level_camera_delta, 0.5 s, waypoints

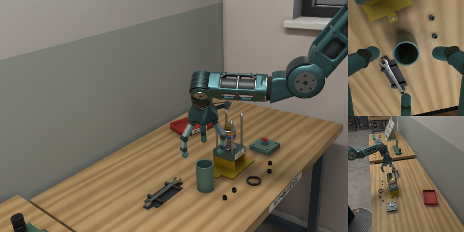R 55 573 1037, 0 100 0, -3 0 -100, 100, tips 0 -53 153, 46 26 152, -60 35 153. Base. Camera 729, -3 41 91, 100 7 0

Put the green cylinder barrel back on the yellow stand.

R498521498500503501491t500499500i500500501m513493500 B500500500
